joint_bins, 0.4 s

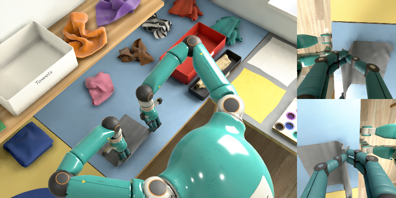R joints 124 55 -84 122 -74 81 92, 369 -61 103, -13 0 -99, -99 0 13, 0, tips 0 -7 144, 12 7 146, -12 7 146. L joints 122 70 -84 129 -74 81 84, 373 136 102, -11 -1 -99, 99 1 -11, 0, tips 0 7 143, 12 -6 145, -12 -6 145. Torso joints 357. Base. Camera -251 590 1614, 40 -41 -82, -75 -65 -4

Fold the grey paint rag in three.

111 122 122 130 128 120 128 0 128 128 128 128 128 128 128 128 128 111 122 122 129 128 120 128 0 128 128 128 128 128 128 128 128 128 128 128 128 128
